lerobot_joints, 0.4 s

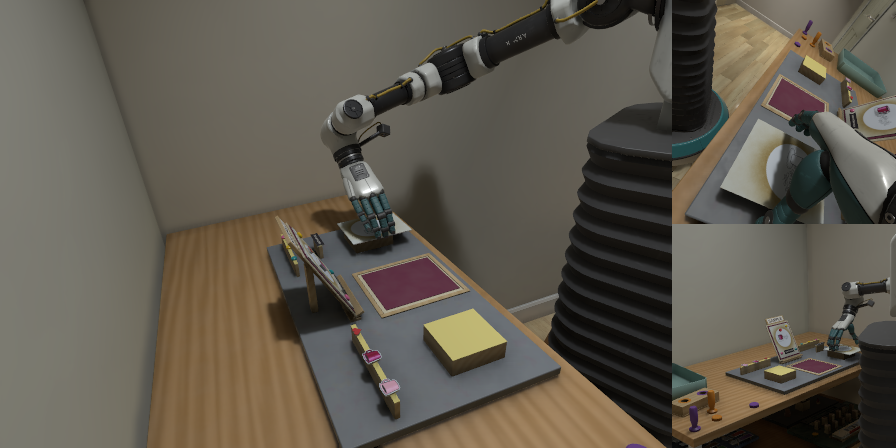R joints -5 68 82 108 -78 -75, 319 -487 65, -13 8 -99, 44 90 2, 96, tips 15 -23 117, 21 117 117, 4 118 119, -12 118 115, -28 113 96. Torso joints 387. Base. Camera 917 70 484, -57 -68 -46, -73 68 -9
{"j1.pos": -4.8, "j2.pos": 67.8, "j3.pos": 82.4, "j4.pos": 107.8, "j5.pos": -78.5, "j6.pos": -75.1, "grip.pos": 100, "thumb_x.pos": 14.8, "thumb_y.pos": -22.9, "thumb_z.pos": 117.0, "index_x.pos": 20.7, "index_y.pos": 117.1, "index_z.pos": 117.1, "middle_x.pos": 3.5, "middle_y.pos": 118.0, "middle_z.pos": 118.8, "ring_x.pos": -12.3, "ring_y.pos": 118.0, "ring_z.pos": 115.3, "little_x.pos": -27.8, "little_y.pos": 113.2, "little_z.pos": 95.8, "t1.pos": 387.2, "forward.pos": 0.0, "left.pos": 0.0, "turn_left.pos": 0.0}

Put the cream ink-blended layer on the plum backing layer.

{"j1.pos": -3.6, "j2.pos": 64.9, "j3.pos": 80.9, "j4.pos": 105.0, "j5.pos": -79.4, "j6.pos": -75.9, "grip.pos": 100, "thumb_x.pos": 15.1, "thumb_y.pos": -22.7, "thumb_z.pos": 116.8, "index_x.pos": 20.6, "index_y.pos": 117.2, "index_z.pos": 117.1, "middle_x.pos": 3.6, "middle_y.pos": 117.8, "middle_z.pos": 118.9, "ring_x.pos": -12.3, "ring_y.pos": 118.2, "ring_z.pos": 115.3, "little_x.pos": -28.1, "little_y.pos": 114.5, "little_z.pos": 94.7, "t1.pos": 387.2, "forward.pos": 0.2, "left.pos": -0.1, "turn_left.pos": 0.0}
